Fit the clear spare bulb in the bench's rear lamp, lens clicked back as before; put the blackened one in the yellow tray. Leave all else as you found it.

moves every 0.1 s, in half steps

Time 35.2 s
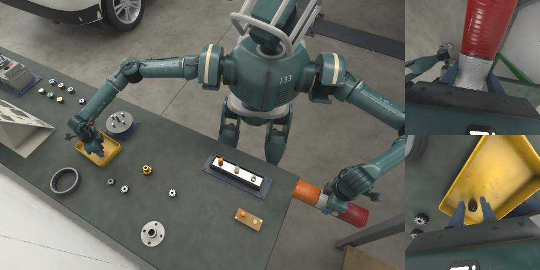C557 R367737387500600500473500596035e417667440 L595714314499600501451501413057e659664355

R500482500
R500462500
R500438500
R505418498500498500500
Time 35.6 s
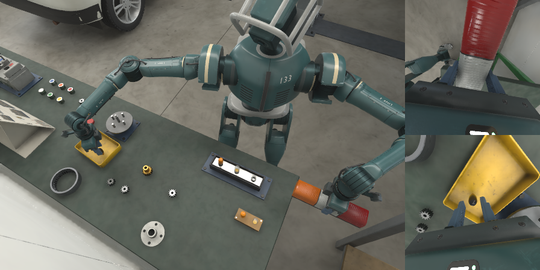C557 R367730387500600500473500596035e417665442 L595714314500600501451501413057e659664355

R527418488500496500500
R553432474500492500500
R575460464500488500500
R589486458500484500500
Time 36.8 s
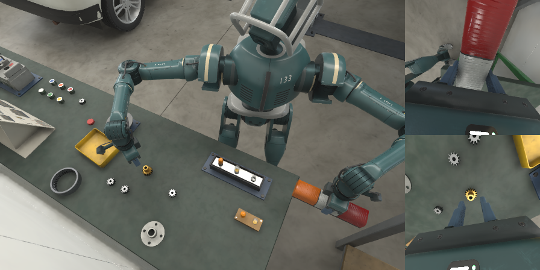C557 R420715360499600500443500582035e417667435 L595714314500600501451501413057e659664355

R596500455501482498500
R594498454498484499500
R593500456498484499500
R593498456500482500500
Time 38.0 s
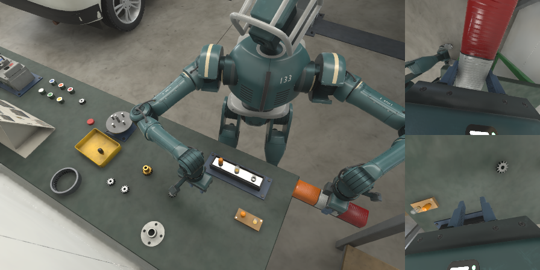C557 R483714329500600500415500553035e436676384 L595714314500600501451501413057e659664355

R594500454498484499500
R593500456500484500500
R594500454500482500500
R594498454498482499500
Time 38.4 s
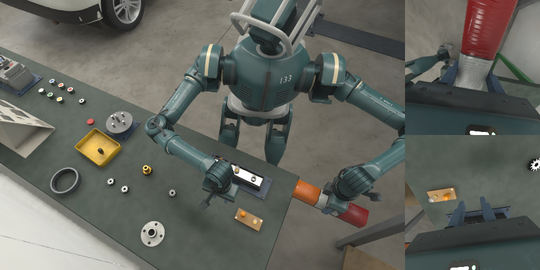C557 R504714318500600501409499541035e453675370 L595714314500600501451501413057e659664355

R593498456498482499500
R593502456498482499500
R591510455498482499500
R585522458498484499500
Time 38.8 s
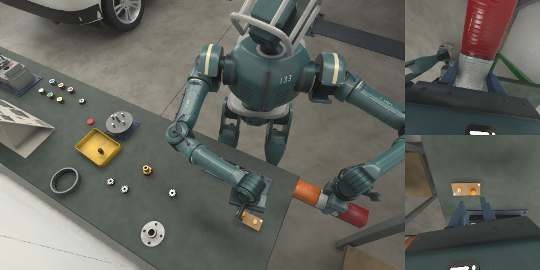C557 R525715308500600500404500528035e473672360 L595714314500600501451501413057e659664355

R559540471
R532552483498498499500
R511542492
R504520497
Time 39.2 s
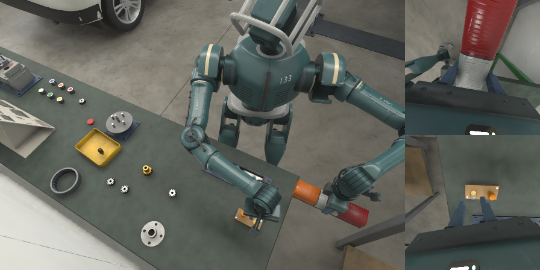C557 R534724304500600500403500525035e483675359 L595714314500600501451501413057e659664355

R500508500500500500500
hold
hold
hold
R497510501
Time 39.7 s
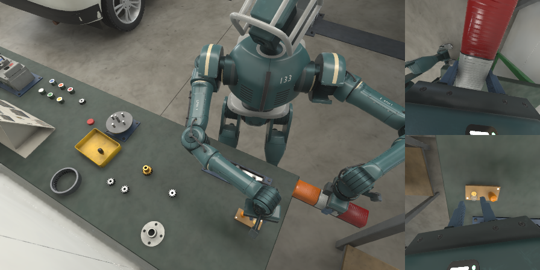C557 R534725304500600500403500525035e483676359 L595714314499600501451500413057e659664355

R496524503
R495534504
R496538503
R497536501
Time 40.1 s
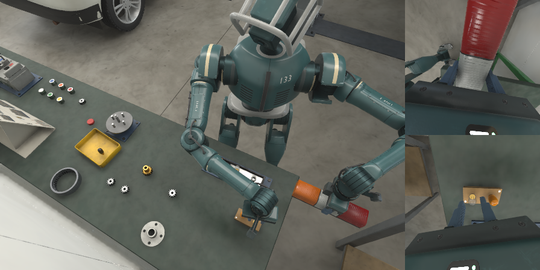C557 R533732304500600500403500525035e482679359 L595714314499600501451501413057e659664355

R500532500
R500520500
hold
R500502500
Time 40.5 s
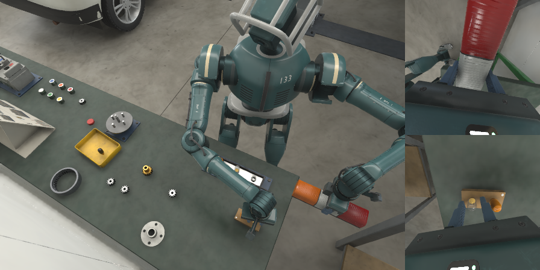C557 R533737304500600500403500524035e483681360 L595714314499600501451501413057e659664355

R500500500500500500493
hold
hold
R502500501500500500493
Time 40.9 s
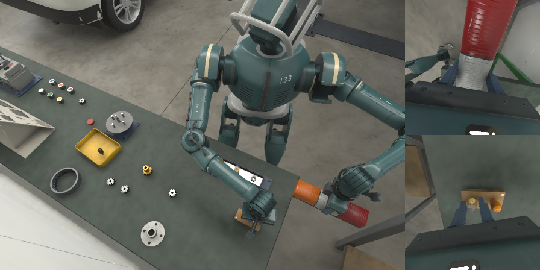C557 R533737304500600500403500524028e483681360 L595714314499600501451500413057e659664355

hold
R500500500500500500493
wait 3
R500500500500500500493
R500500500500500500504
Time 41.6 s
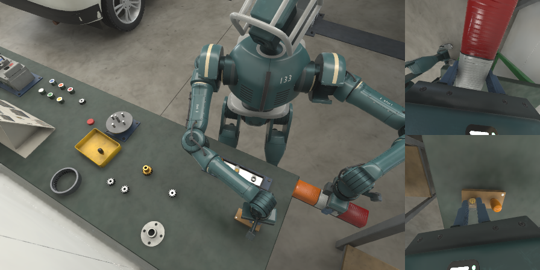C557 R533737304500600500403500524019e483681360 L595714314499600501451500413057e659664355

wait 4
R500488500
R500476500
R497462501
R497448501
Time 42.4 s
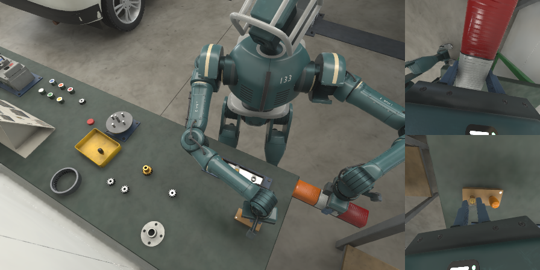C557 R533732305500600500403500525019e482679359 L595714314499600501451501413057e659664355

R499430502
R501418507
R502428533
R504450564
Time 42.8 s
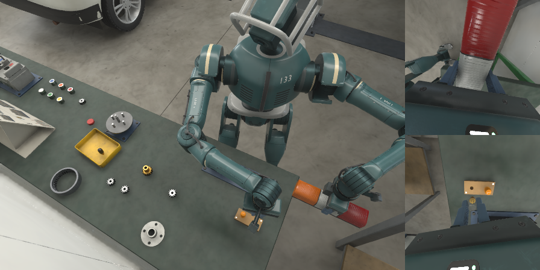C557 R533716308500600500403500525019e479671359 L595714314499600501451500413057e659664355

R504472584
R507492595e451498514
R507502600e459494512
R507506600e467486509
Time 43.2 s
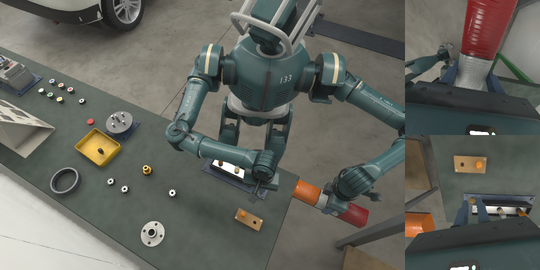C557 R535712327500600499403500525019e469670361 L595714314499600501451500413057e659664355

R507516595e472494510
R507528586
R504544555
R503552524
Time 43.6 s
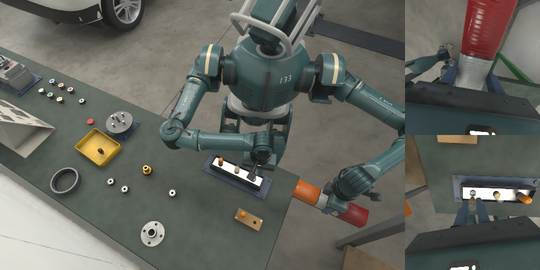C557 R536718345500600499403500525019e465672363 L595714314499600501451500413057e659664355

R501540507
R502522501
hold
R500502500
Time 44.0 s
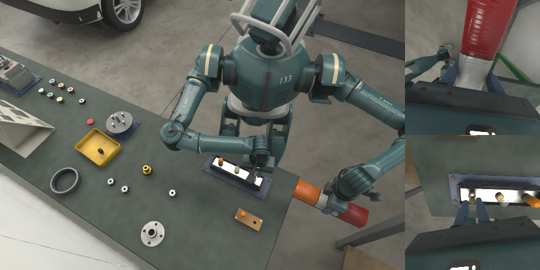C557 R537724345500600500403500525019e465675364 L595714314500600501451500413057e659664355

hold
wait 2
R500508500
R501514498
R501514498
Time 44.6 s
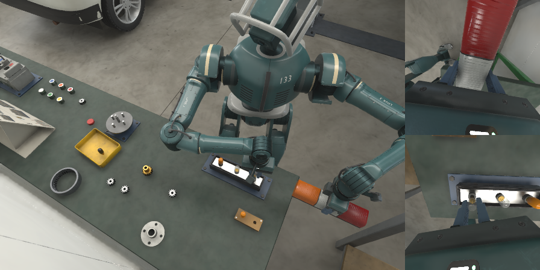C557 R537726345500600500403500525019e465676364 L595714314499600501451500413057e659664355

R500512500
R500512500
R500512500
R500514500
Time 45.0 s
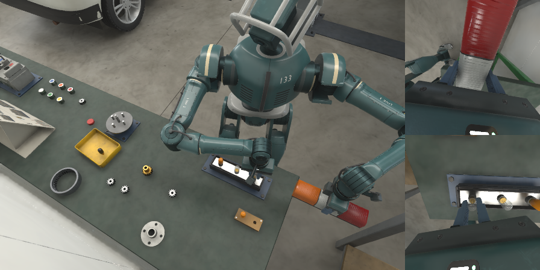C557 R537728345500600500403500524019e465677364 L595714314499600501451500413057e659664355

R500512500
hold
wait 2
R500508500
R500512500
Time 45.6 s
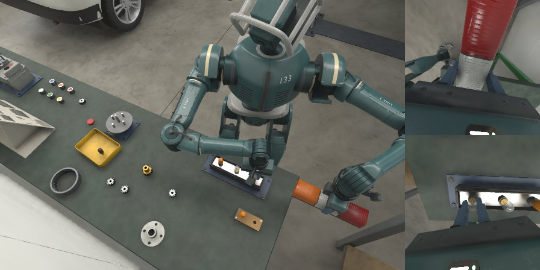C557 R537729345500600500403500525019e465678364 L595714314499600501451500413057e659664355

R500516500
R500520500
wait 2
R500512500
R498504499
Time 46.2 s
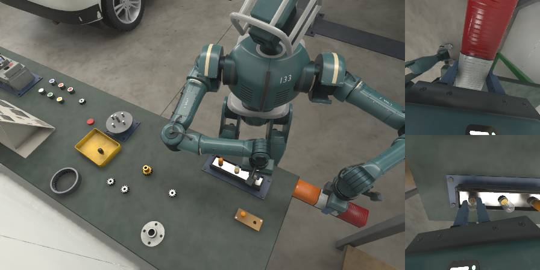C557 R537729345500600500403500525019e465678364 L595714314499600501451500413057e659664355

R498502499
R500500500
R500498500
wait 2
R498498499500500500516
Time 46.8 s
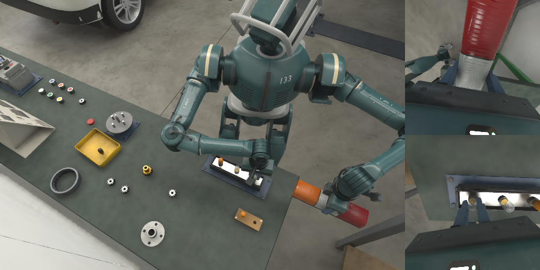C557 R537729345500600500403500524019e465678364 L595714314499600501451501413057e659664355

hold
hold
hold
hold
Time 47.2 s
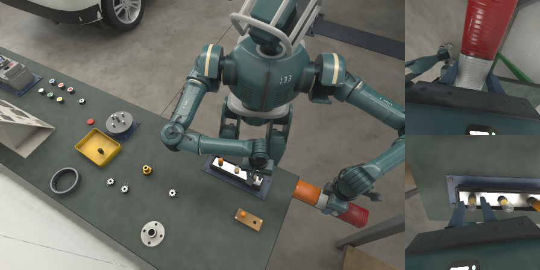C557 R537729345500600500403500525035e464678364 L595714314499600501451500413057e659664355

hold
R502492501
R502476501
R497454501
R495430502
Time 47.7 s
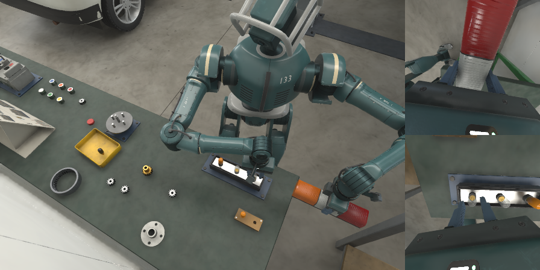C557 R537723345500600500403500524035e464675364 L595714314499600501451501413057e659664355

R473428503
R438448509
R411470512 L491500504
R400488515 L477498512
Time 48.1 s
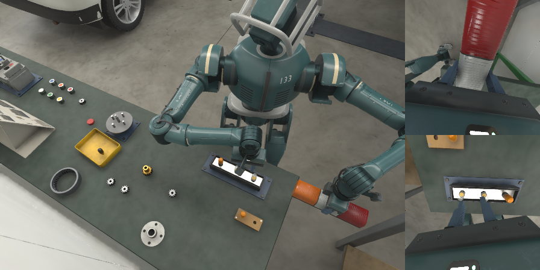C557 R525711347501600500403501525035e454669368 L595714314499600501451500413057e658665355

R397498516 L456498526
R398500515 L431498537
R396500514501500503500 L416500545
R396498514 L408498550
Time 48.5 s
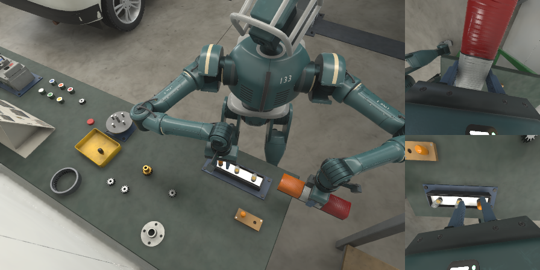C557 R501711351500600500403500524035e436669384 L581714322500600501451500413057e651665349

R398498515 L405498552
R398500515 L405498552e426496461
R398500515 L406498553e424490465
R396498514 L406498553e413494468
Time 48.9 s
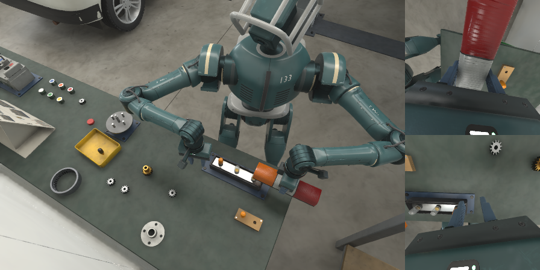C557 R478710354500600500403500524035e423668403 L560714334500600501451500413057e635664340

R401498514 L405500552500500500500
R408498513 L406498551
R428498510 L406498551
R453500506 L406498551
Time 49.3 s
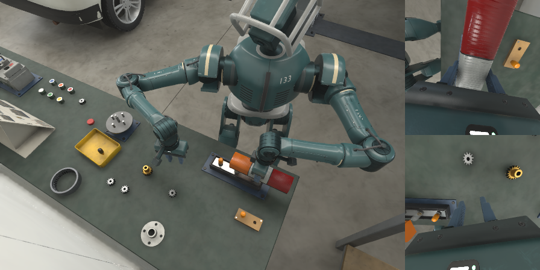C557 R458710357500600500403500524035e418667419 L538713346500600501451501413057e613664335

R476500503 L411506549
R490500501 L421518543
L446534532
L476550514
